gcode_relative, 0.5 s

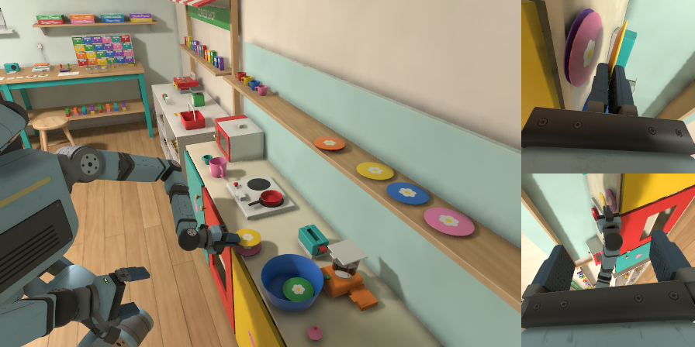R 441 58 212, 39 82 -42, -18 -38 -91, 94. L 500 480 57, 68 67 -30, 22 21 95, 6. Camera 932 -342 872, -33 80 -50, 92 38 1

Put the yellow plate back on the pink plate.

T1 G91 G1 X-0.1 Y0.1 Z0.0
T2 G91 G1 X2.9 Y4.1 Z-22.3 A-0.7 B1.0 C0.1 S18.1
